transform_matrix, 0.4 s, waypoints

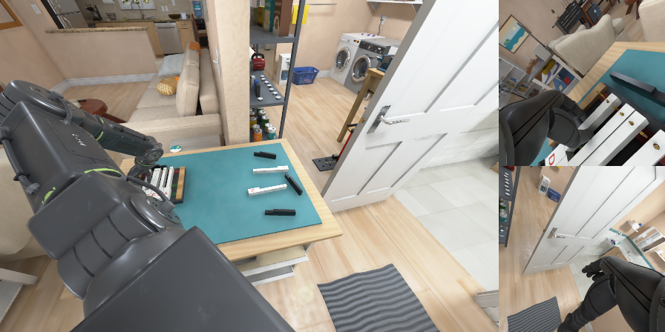R 517 -217 1413, 0 0 -100, 100 0 0, 81, tips 13 -10 103, 18 89 104, 3 90 105, -11 90 102, -24 88 86. L 147 683 874, -1 -5 -100, 75 -66 2, 11, tips 13 -27 105, 17 -51 105, 3 -50 105, -10 -49 102, -23 -47 92. Base. Head 42 46. Camera 112 55 1433, 52 46 -72, 67 -74 0
right matrix: 0.000 1.000 -0.002 0.517 1.000 0.000 -0.001 -0.217 -0.001 -0.002 -1.000 1.413; gripper: 0.081; thumb: 0.013 -0.010 0.103; index: 0.018 0.089 0.104; middle: 0.003 0.090 0.105; ring: -0.011 0.090 0.102; little: -0.024 0.088 0.086
left matrix: 0.662 0.749 -0.013 0.147 0.748 -0.662 -0.049 0.683 -0.045 0.022 -0.999 0.874; gripper: 0.011; thumb: 0.013 -0.027 0.105; index: 0.017 -0.051 0.105; middle: 0.003 -0.050 0.105; ring: -0.010 -0.049 0.102; little: -0.023 -0.047 0.092
base: 0.000 0.000 0.000
head: 0.731 0.802

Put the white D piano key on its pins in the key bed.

right matrix: 0.000 1.000 -0.001 0.517 1.000 0.000 0.000 -0.216 0.000 -0.001 -1.000 1.413
left matrix: 0.662 0.749 -0.018 0.156 0.748 -0.662 -0.040 0.686 -0.042 0.013 -0.999 0.908; gripper: 0.020; thumb: 0.013 -0.021 0.105; index: 0.017 -0.057 0.105; middle: 0.003 -0.057 0.105; ring: -0.010 -0.056 0.102; little: -0.023 -0.054 0.092
head: 0.724 0.799
